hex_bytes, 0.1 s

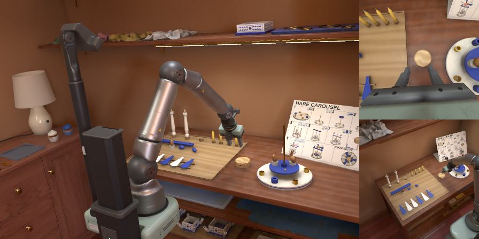R 212 676 1561, 22 90 38, 85 1 -53, 48. Camera 1594, -3 32 95, 100 10 0

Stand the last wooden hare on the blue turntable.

8186D68347E97BC80F914
